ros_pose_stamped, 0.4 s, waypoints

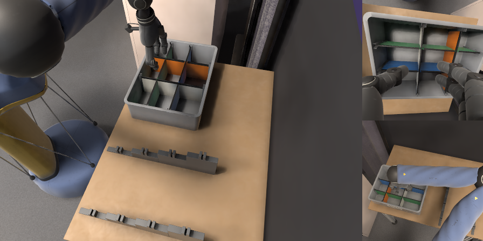R 606 -347 239, 13 3 -99, 62 77 11, 56, tips 0 -40 177, 15 38 178, -15 38 178. Base. Camera 362 -1062 928, 23 50 -83, 89 -45 -2
pose: {position: {x: 0.6065, y: -0.3472, z: 0.2392}, orientation: {x: 0.334, y: 0.940, z: 0.037, w: 0.058}}
gripper: {position: 0.0559}
thumb: {thumb_x: 0.0000, thumb_y: -0.0401, thumb_z: 0.1765}
index: {index_x: 0.0152, index_y: 0.0383, index_z: 0.1780}
middle: {middle_x: -0.0152, middle_y: 0.0383, middle_z: 0.1780}
base: {forward: 0.0000, left: 0.0000, turn_left: 0.000}

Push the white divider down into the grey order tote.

pose: {position: {x: 0.5998, y: -0.3439, z: 0.2532}, orientation: {x: 0.334, y: 0.940, z: 0.035, w: 0.054}}
gripper: {position: 0.0797}
thumb: {thumb_x: 0.0000, thumb_y: -0.0517, thumb_z: 0.1765}
index: {index_x: 0.0152, index_y: 0.0507, index_z: 0.1780}
middle: {middle_x: -0.0152, middle_y: 0.0507, middle_z: 0.1780}
base: {forward: -0.0001, left: -0.0001, turn_left: 0.000}
